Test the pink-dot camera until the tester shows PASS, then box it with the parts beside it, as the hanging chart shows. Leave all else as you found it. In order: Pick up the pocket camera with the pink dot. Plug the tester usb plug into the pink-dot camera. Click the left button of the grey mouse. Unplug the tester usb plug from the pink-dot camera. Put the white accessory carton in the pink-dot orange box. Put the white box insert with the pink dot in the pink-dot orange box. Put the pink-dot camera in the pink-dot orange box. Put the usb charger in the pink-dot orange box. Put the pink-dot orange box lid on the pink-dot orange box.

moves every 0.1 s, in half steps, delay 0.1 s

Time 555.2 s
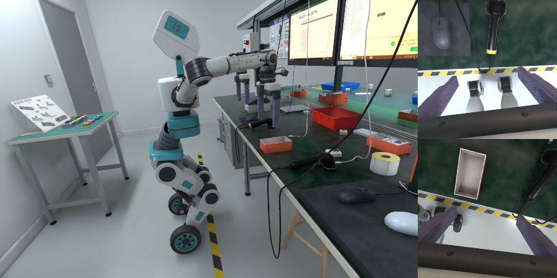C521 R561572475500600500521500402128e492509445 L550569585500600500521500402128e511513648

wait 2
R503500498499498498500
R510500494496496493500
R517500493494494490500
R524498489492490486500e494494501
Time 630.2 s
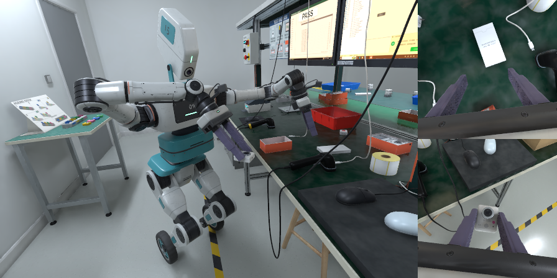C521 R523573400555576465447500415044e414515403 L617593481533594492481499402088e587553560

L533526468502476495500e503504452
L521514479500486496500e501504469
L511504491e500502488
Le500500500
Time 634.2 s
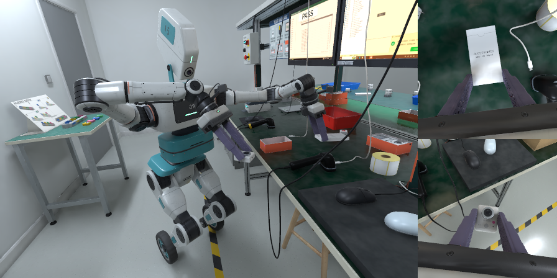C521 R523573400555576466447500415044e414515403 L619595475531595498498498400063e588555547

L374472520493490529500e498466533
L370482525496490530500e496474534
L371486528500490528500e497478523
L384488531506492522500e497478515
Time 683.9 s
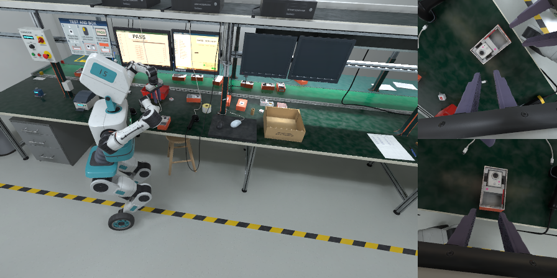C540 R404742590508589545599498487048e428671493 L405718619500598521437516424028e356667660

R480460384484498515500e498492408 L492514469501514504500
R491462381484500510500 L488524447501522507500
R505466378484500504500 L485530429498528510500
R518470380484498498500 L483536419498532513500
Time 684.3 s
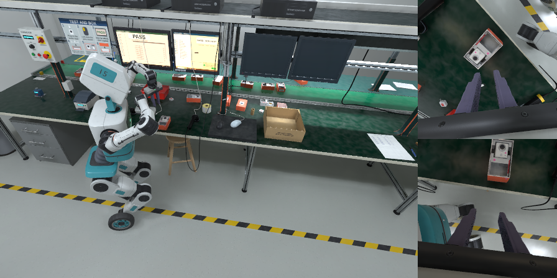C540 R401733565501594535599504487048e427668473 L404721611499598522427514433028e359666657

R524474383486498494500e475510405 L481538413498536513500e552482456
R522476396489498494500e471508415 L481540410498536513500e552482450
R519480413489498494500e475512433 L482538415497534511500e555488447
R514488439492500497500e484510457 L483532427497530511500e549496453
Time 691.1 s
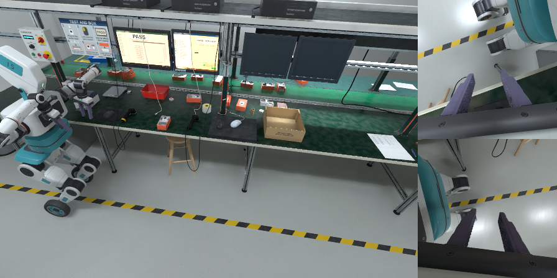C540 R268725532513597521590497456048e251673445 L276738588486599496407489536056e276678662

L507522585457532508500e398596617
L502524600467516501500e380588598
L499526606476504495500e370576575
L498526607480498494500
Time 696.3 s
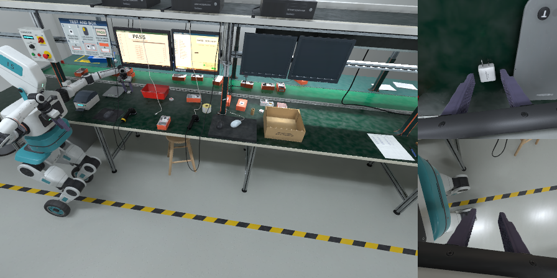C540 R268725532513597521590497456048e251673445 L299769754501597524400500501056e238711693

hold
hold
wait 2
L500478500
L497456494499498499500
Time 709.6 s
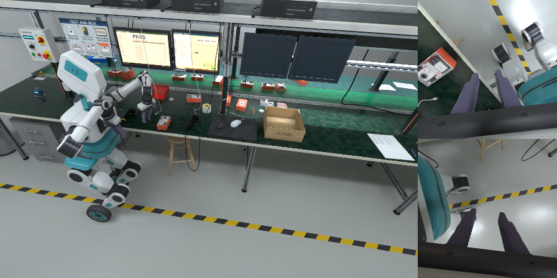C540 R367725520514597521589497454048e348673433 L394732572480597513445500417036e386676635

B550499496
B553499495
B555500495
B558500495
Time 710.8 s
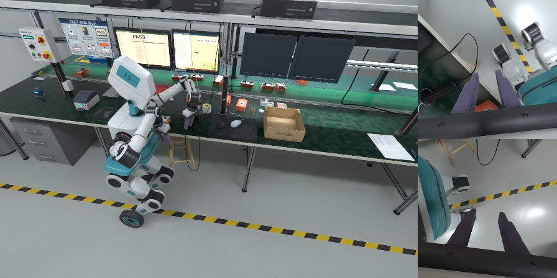C540 R444725505515597520587497450048e421673419 L473732556481597514441500419036e467676619

B573500494
B574499494
B575499494
B575499494
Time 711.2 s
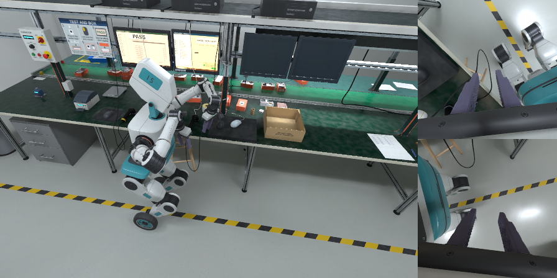C540 R475725498515597520586497449048e450673413 L505732549481597515440500420036e501676612

B574500494
B574500494
B574500494
B574499494
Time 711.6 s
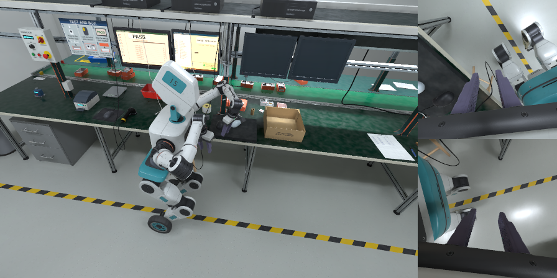C540 R507725491515597519585497447048e481673405 L538732541481597515438500421036e535676603

B573499494
B571500494
B570500494
B569500494
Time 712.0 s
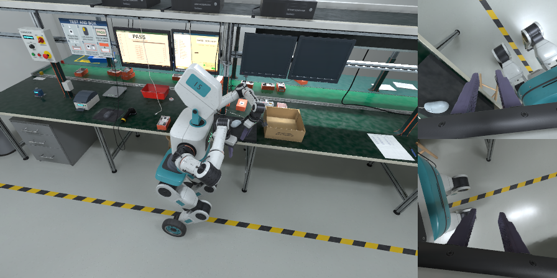C540 R538725482516597519584497445048e510673398 L570732532481597515437500422036e568676595

B567500494
B565500495
B563499495
B561499495
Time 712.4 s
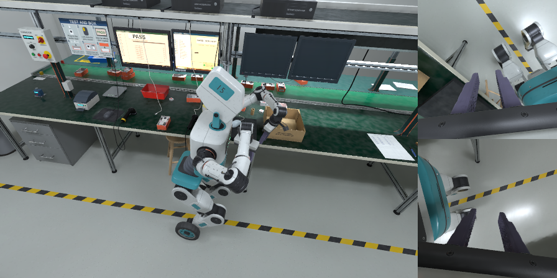C540 R566725475516597519583497444048e537673390 L599732523482597516435500424036e598676586

B558500495
B556500496
B553500496
B550500496
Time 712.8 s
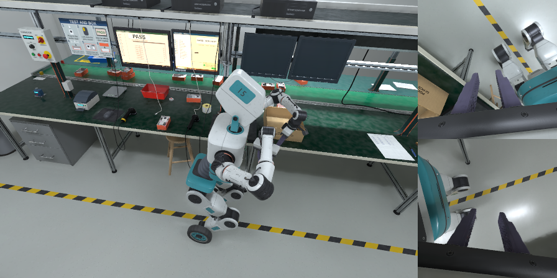C540 R591725467516597519582497443048e561673383 L625732515482597516434500425036e624676578

B547500496
B544500496
B540500497
B537500497
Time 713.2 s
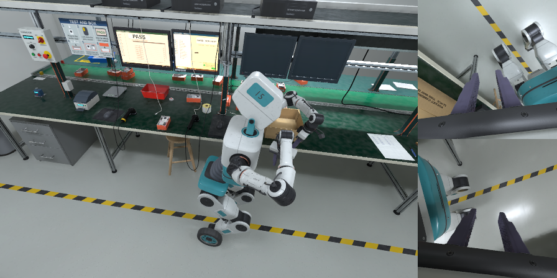C540 R611725461516597518581497442048e580673377 L645732509482597516433500425036e646676571

B534500497
B530500497
B526499498
B522499498
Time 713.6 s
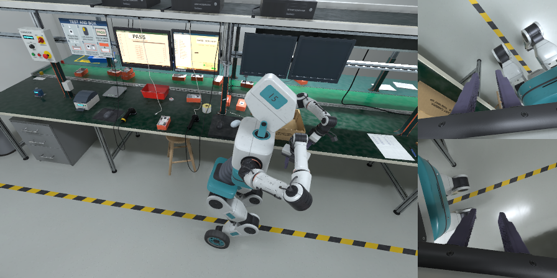C540 R625726456516597518581497441048e593673373 L660732504482597516433500426036e661676566

B518500499
B514501499
B510500499
B507500499
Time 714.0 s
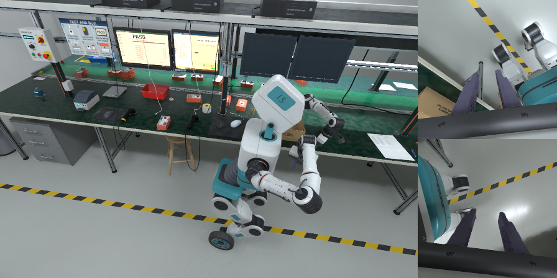C540 R633725454517597518580497441048e600673370 L668732501482597516432500426036e669676564

hold
hold
hold
hold
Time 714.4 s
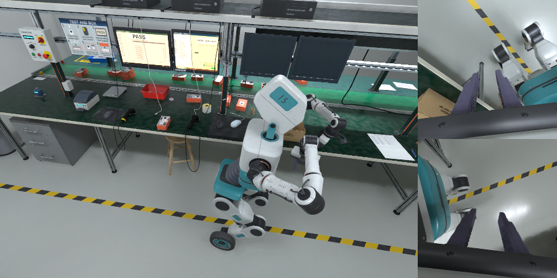C540 R635725453517597518580497441048e602673370 L670732500482597516432500426036e671676563

hold
hold
hold
B501500501
B506500504
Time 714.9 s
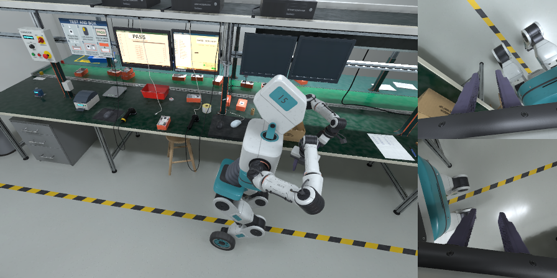C540 R635725453517597518580497441048e602673370 L670732500482597516432500426036e671676563

B515500510
B524500516
B532501522
B540501527
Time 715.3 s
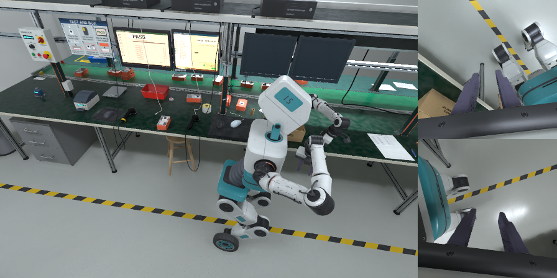C540 R643725453516597519582497444048e611673369 L676732502482597516435500424036e675676564

B547501532
B553502537
B558502540
L500500503 B562503543
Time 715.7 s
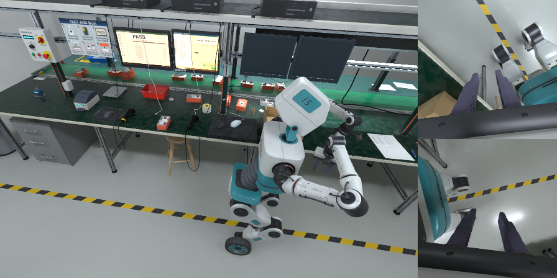C540 R668725455514597520588497452048e642673368 L696732507481597514443500418036e687676569

B565503545
R501500501 B567503547
B568503547
B569503547
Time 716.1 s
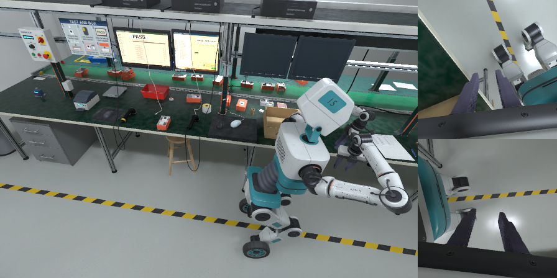C540 R701725463511597522594497465048e686673373 L721732518479597511456500410036e703676577

B568503547
B565503545
B561502543
B557502540
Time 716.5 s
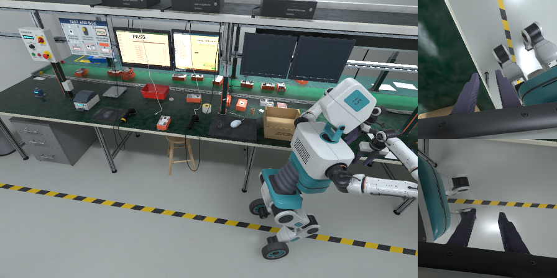C540 R732725474508597523598497479048e731673384 L744732532477597508469500405036e718676588

B552502536
B546501531
B539501527
B531501522
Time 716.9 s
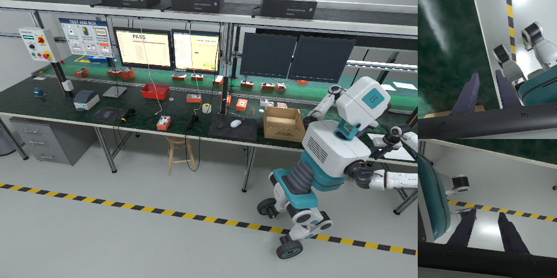C540 R755726486505597524599497489048e765673396 L761732545477597505479500402036e729676599

L500500500 B523500516
B515500510
hold
L499500499
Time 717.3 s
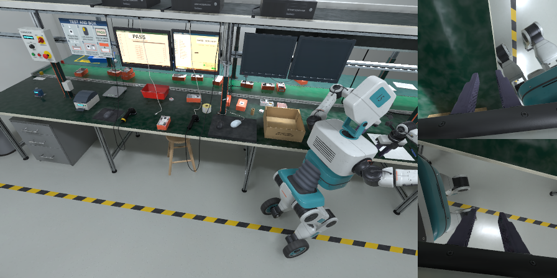C540 R764726492504597524600498494048e781673404 L767732550476597504483500401036e734676604

hold
hold
hold
hold
L504508518501500501494
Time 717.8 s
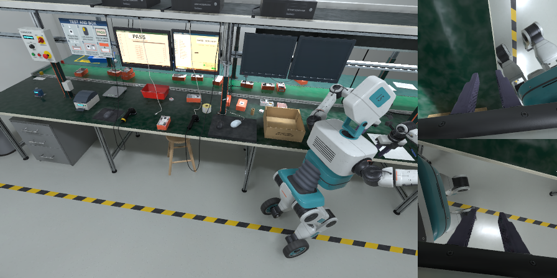C540 R763725491504597524600497494048e781673404 L767732550476597504483500401036e734676604

L508518540503502503500e488500511
L513530565506504503500e480500517
L517538584508506503500e478502518
L521542597508506506500e480506519
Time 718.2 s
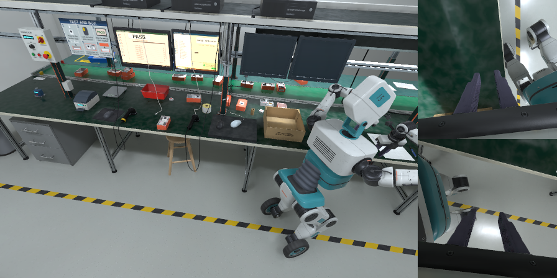C540 R763725491504597524600497494048e781673404 L768736558475597507482502402030e732676606

L520544602508504506500e485514519
L519546604510504504500
L519546604510506504500
L516544604508506506500
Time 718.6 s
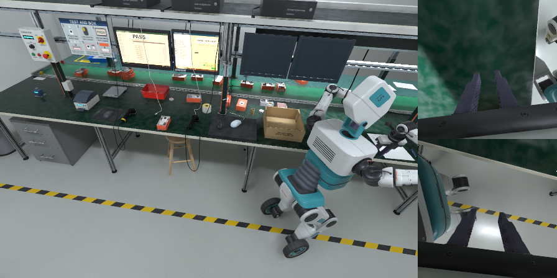C540 R763725491504597524600497494048e781673404 L773746580471595513478507403030e728680611

L512540605508506506500e491524517
L499534606507506504500e483518519
L485528609506506506500e473518523
L472520607503506506500e463518527
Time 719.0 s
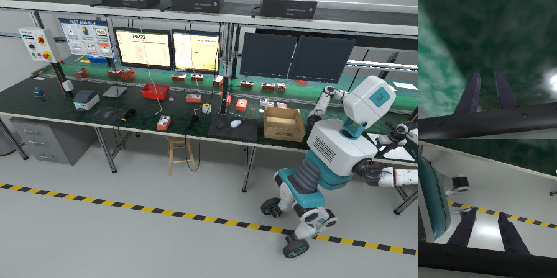C540 R763725491504597524600497494048e781673404 L775754603467592519473510404030e726686615

L462512605501506504500e456516529
L457510605501506504500e453512526
L455508604500506506500
L455508601500506506500
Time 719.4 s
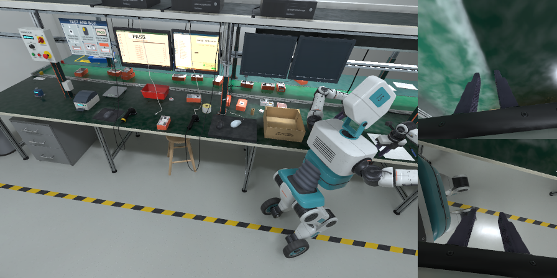C540 R763725491504597524600497494048e781673404 L767758627464591521469510405030e717689621

L454508602500506506500
L454508602500506508500
L454508602500506508500
L454508602500504506500
